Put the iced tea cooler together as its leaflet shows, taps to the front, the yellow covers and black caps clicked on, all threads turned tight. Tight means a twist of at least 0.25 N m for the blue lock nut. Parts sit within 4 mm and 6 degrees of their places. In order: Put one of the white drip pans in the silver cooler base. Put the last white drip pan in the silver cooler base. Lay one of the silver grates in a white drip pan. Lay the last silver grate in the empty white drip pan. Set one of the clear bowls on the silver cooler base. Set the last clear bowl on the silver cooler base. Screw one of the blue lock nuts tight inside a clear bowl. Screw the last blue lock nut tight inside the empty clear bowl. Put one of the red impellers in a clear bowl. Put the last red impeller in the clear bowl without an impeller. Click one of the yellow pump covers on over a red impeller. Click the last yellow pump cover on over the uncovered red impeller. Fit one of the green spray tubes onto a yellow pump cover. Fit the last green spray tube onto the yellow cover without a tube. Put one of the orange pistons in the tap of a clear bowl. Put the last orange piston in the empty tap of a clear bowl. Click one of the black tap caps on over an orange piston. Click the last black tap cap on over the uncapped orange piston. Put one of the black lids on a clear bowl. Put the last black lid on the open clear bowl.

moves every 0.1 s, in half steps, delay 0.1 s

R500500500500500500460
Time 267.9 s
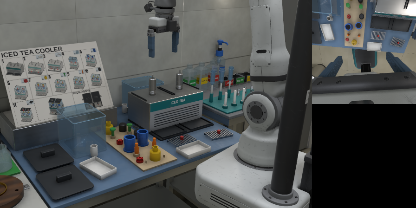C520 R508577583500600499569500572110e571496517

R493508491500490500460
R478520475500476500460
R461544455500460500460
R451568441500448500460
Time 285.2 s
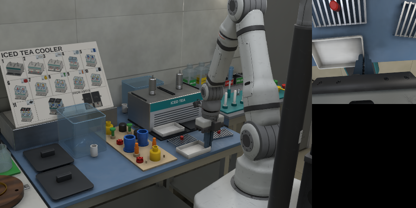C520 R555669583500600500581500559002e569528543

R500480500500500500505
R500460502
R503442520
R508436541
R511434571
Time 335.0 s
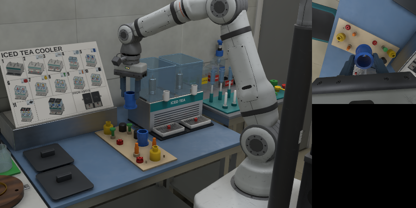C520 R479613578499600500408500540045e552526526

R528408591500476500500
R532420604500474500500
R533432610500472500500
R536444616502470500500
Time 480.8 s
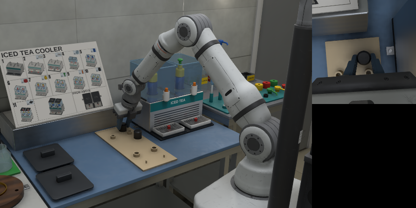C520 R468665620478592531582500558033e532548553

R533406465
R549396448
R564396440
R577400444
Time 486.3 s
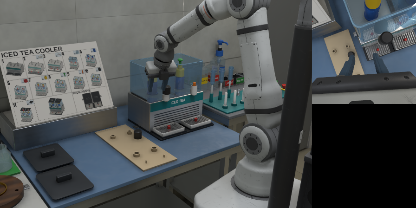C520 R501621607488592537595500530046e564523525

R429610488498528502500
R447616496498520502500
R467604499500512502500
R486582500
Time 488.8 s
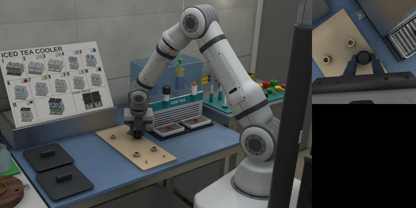C520 R485666603497592538600500509033e534540543

hold
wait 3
R502480500
R506458499
R522432497502498500500
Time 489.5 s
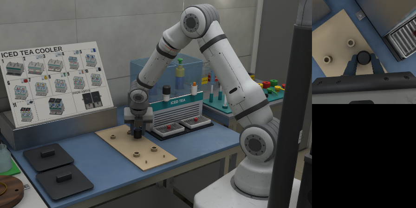C520 R485664603497592538600500509033e535540543

R544420495502494500500
R568412496500488500500
R589414497500486500500
R600418503500484500500
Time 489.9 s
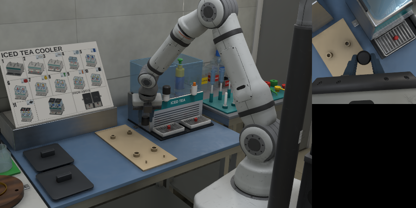C520 R495648603494592538599500515033e547531536

R602422509500482498500
R604426521500480498500
R602428531500480498500
R598430546500480498500
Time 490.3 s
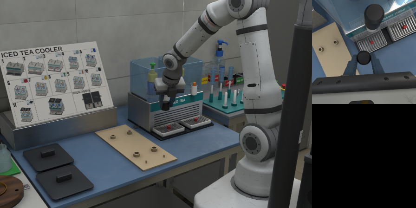C520 R515633605489592537596501527033e565523526

R592432559500478498500
R584438574500478500500
R576442586502476500500
R565448599502476498500
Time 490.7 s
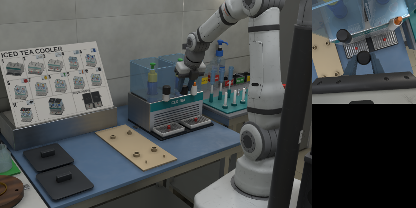C520 R533620618483592535591502541033e575521521

R556458605502478498500
R544472605500482500500
R532486592502484500500
R518506566502488500500
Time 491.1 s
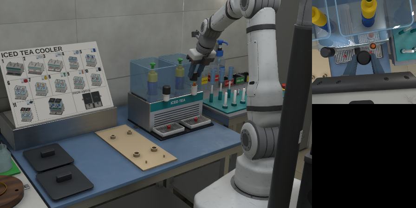C520 R543612638478592532584501553033e576523533

R510522539
R502520516500498500500
hold
R500500500
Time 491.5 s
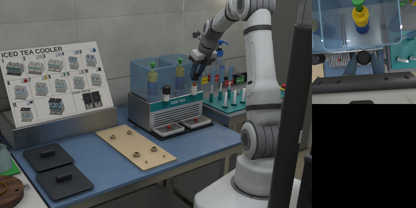C520 R545615646477592531582501557033e576526542

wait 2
R498514502
R499528506502500500500
R499536506
R500530502
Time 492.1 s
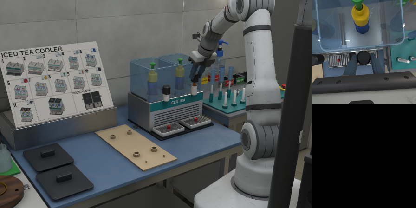C520 R545618646477592532582501557033e575527543

R500526498
R500524500
R500520500
R500516502
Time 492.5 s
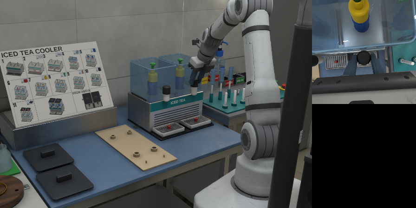C520 R545623646477592532582500557033e575528545

R500516500
R500522502
hold
hold
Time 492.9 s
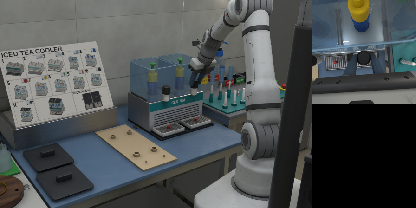C520 R545624646477591533582500557033e575528546

R498528502
R498534502
R498534502
hold
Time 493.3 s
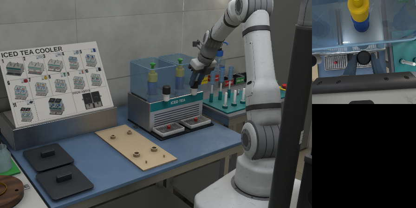C520 R545624646476591534582500557033e575528546

hold
R498520502
R498510502
R498502502
R498498502
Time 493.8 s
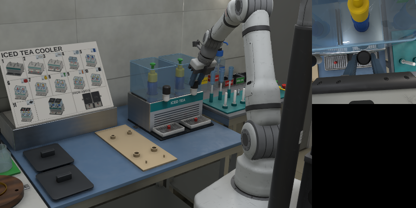C520 R545624646477591533582500557033e575528545

hold
R498496502
hold
hold
R500500500
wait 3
R500500500500500500510
hold
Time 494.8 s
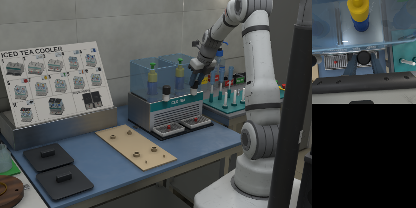C520 R545624646477592532582500557033e575528545

hold
hold
R500490500
R500466500
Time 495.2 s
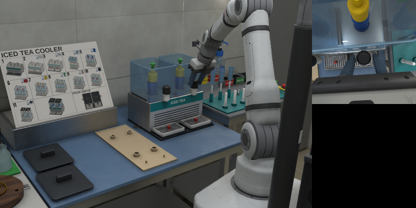C520 R545624646477592532582500557043e575528545

R493446495500500500519
R481444483498500498500
R464458461496500499500
R442474436495500497500
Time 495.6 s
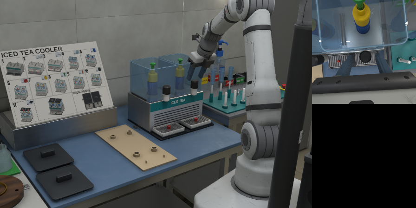C520 R544616645477592532582500557060e575526542

R425486416493500497500
R413496406493500495500
R411504404491500495500
R411510404491500495500
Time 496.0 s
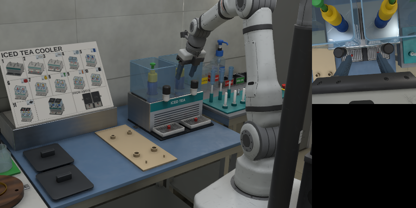C520 R530612630480594529582500557062e572523532

R411514404491500495500
R411518404491500495500
R410520402491498495500
R411522404491498497500
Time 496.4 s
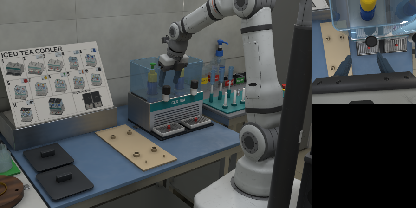C520 R512615611484596524582500557062e569522525

R413524404491500497500
R411524404491500497500
R411526404493500495500
R411528404491500495500
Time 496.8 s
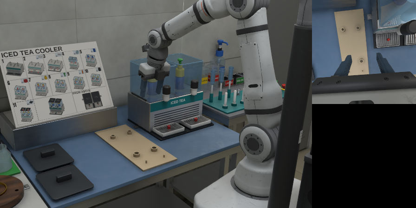C520 R495620591487597519582500557062e564522522

R413530406491500495500
R411530406491500497500
R411532406491500497500
R413534406491498495500
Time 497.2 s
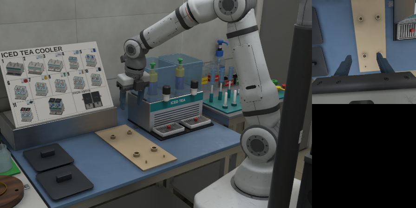C520 R478625572491599514582500557062e554524521

R413536406491498495500
R413538406491500497500
R413538406491500497500
R413540408491500497500
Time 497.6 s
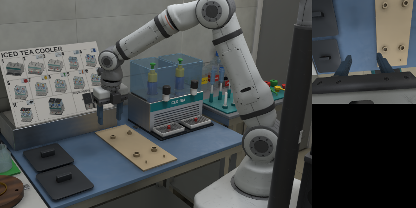C520 R460632553494599509582500557062e541529520

R414544410493500495500
R416548410493500495500
R418552411491500497500
R423556417491500497500
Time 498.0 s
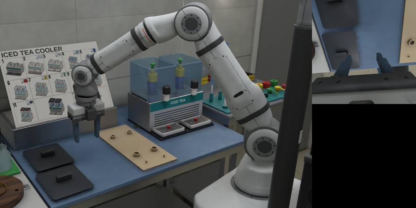C520 R443641535498600504582499557062e525538516

R435560429493500497500
R452558449
R473546472
R488524490498500502500
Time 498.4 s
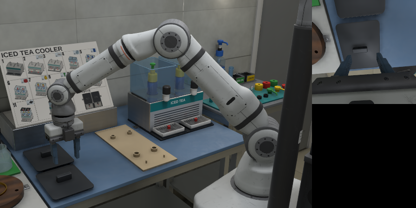C520 R430653520501600500582499557062e511549512

R498508498
R500500500498500500500
hold
hold
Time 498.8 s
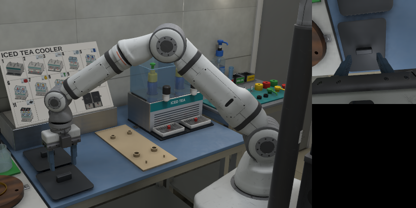C520 R429656518500600500582500557062e509551511

R501518504
R501536504
R501548504500498500500
R500544500
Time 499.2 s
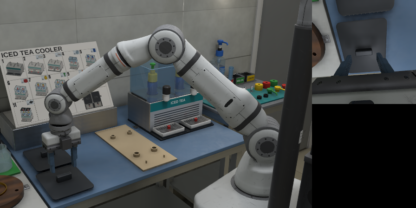C520 R429659519500600499582500557062e508552512

R500534500
R500528500
R500514500
hold
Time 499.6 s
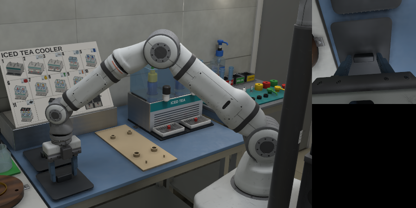C520 R429667519500600499582500557062e505555512

R500500500
R500500500
hold
R500498500500500500460
R500500500500500500460
R500500500500500500460
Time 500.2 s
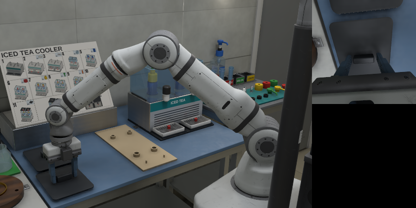C520 R429668519500600499582500557062e505556512

R500500500500500500460
R500498500500500500460
R500498500500500500490
R500498500500500500490
R502498500500500500490
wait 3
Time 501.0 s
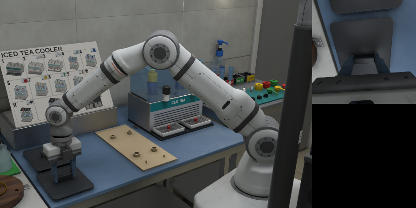C520 R429668519500600499582500557049e505556512

R500500500
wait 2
R500476500
R503452504
R511420519
R522404537
R533396558
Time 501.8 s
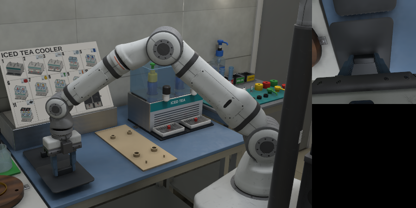C520 R430660520500600499582500558049e509552512

R541400573
R547406586
R550412592
R554416593
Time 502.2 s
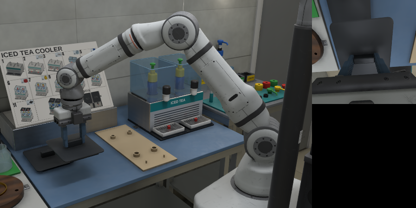C520 R437640534500600499582501558049e520542517

R555422595
R555424599
R556426601
R558428601
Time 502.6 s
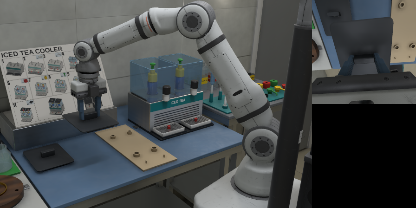C520 R447624553500600499582501558049e531536523

R558432601
R558434603
R558436605
R558438606
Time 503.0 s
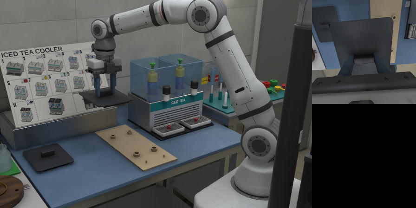C520 R459610573500600499582501558049e538533529

R560442606
R560444606
R561446608
R561448608
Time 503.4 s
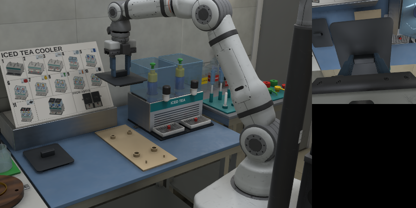C520 R470598595500600499582501558049e543533537

R561454610
R563458610
R563462612502502500500
R564470614
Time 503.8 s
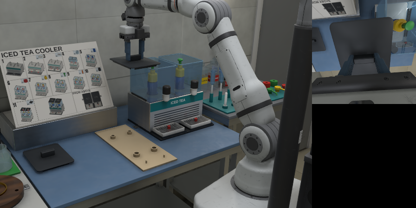C520 R482589617500600499582501558049e544538548

R563482612
R555502599
R544520580
R528538550
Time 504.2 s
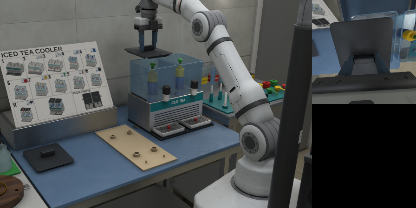C520 R495585639499600499582501557049e545548564

R516544526
R505530507
hold
hold
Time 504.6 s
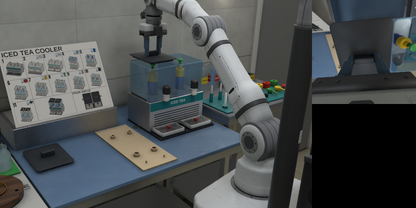C520 R499593646500600499582501557049e546551568

R500498498
hold
R500506498
R501516496500498500500
R501524496
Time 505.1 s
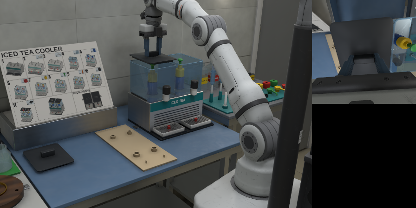C520 R499593646500600499582501557049e546551568

R499520496
R500516498
R500512500
R502508500
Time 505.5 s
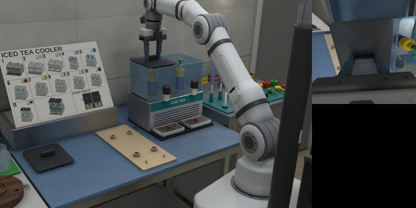C520 R498598646500600499582501558049e546549566

hold
hold
R500498500
hold
hold
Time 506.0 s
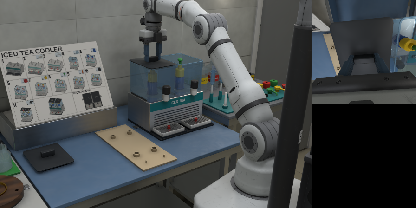C520 R498599646500600499581501558049e546550566

hold
R502498498500500500510
hold
hold
hold
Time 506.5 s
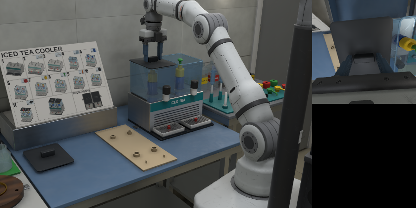C520 R499598645500600499582501558059e546549566

hold
R500480500
R498454498500500500503
R488440490
R476444477502500500500
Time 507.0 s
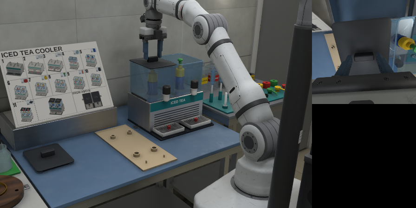C520 R498594646500600499582501558059e546550567

R451464455502500502500
R427488434505500503500
R411514418507500505500
R406532413507500505500
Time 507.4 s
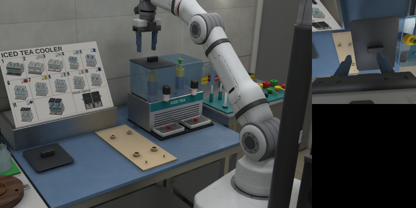C520 R490587638499600501582501558062e543548562

R406546413507502505500
R404554415505502505500
R406558415505500505500
R407558417505500505500
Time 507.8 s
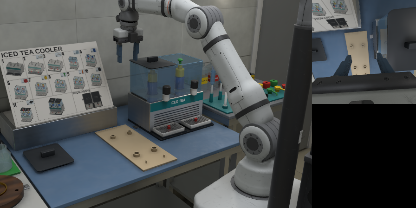C520 R471595620496600506582500557062e538542550

R409562417507500505500
R409566419507500505500
R411568418505500505500
R411570420505500505500
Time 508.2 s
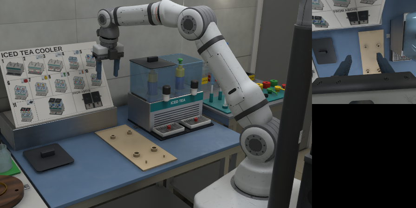C520 R453608603493599510582500557062e532542542

R413572420505500503500
R413574420507500503500
R413574422507500505500
R413576422505500505500
